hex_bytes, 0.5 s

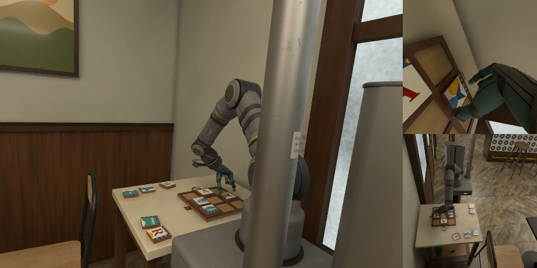R 136 363 885, 22 92 -33, 83 0 56, 39, tips 13 4 104, 13 74 105, 6 37 54. Base. Camera 405, 1 15 99, 100 -8 0

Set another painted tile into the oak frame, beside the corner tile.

95F5306A57029F64EA83D7F37FB800800800800800803833800800800
